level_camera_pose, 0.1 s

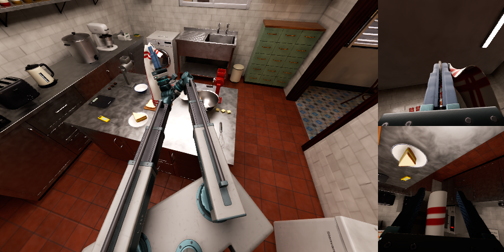R -177 613 706, -70 66 -28, 37 0 -93, 63. L -186 250 688, -28 -87 41, 50 23 83, 3. Camera 891, 0 78 62, 100 0 0
R456653426430566472537500407063 L453562422472413541550523583003

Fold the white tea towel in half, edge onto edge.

R452653425430565470539500408063 L454562422472413541550523583000
